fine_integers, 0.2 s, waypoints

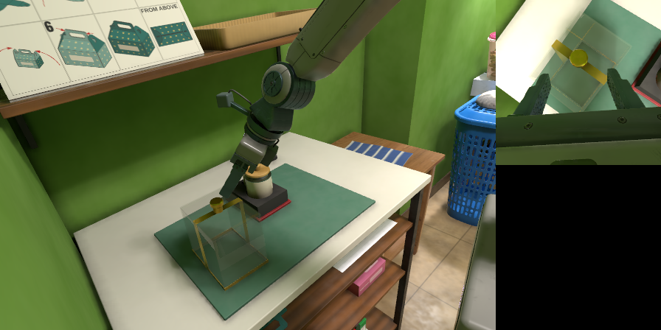R 579 200 228, 51 25 -82, 44 -90 -1, 70. Camera 188 565 543, 60 -65 -47, -77 -62 -14
57902,19953,22848,-27968,-6388,-8812,6985

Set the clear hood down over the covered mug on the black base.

58585,20218,21938,-28003,-6280,-8805,6985
